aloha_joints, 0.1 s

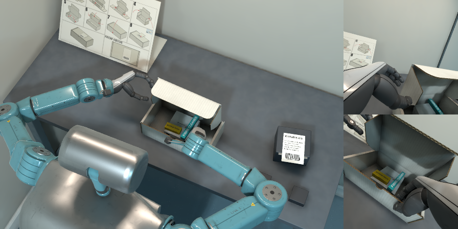R joints 89 35 -90 118 48 -75 90, 489 -56 865, -11 20 -97, 99 5 -10, 0, tips 16 38 124, 22 53 125, 4 53 124. L joints 51 60 -48 113 57 -23 74, 572 161 955, 19 -84 -51, -98 -12 -17, 40, tips 15 -19 125, 21 -74 125, 4 -74 126. Torso joints 232. Base. Camera -263 -436 2454, 45 27 -85, 50 -87 -1
[0.882, 1.044, -0.833, 1.973, 0.992, -0.405, 1.286, 0.42, 0.015, -0.019, 0.125, 0.021, -0.074, 0.125, 0.004, -0.074, 0.126, 1.553, 0.608, -1.566, 2.065, 0.830, -1.302, 1.570, 0.00, 0.016, 0.038, 0.124, 0.022, 0.053, 0.125, 0.004, 0.053, 0.124, 0.232, 0.000, 0.000, 0.000]

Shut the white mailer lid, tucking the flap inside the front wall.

[0.570, 0.969, -0.590, 2.149, 0.511, -0.563, 1.606, 0.42, 0.015, -0.019, 0.125, 0.021, -0.074, 0.125, 0.004, -0.075, 0.125, 1.550, 0.605, -1.569, 2.062, 0.830, -1.303, 1.570, 0.02, 0.016, 0.037, 0.124, 0.023, 0.053, 0.125, 0.004, 0.055, 0.124, 0.232, 0.000, 0.000, 0.000]
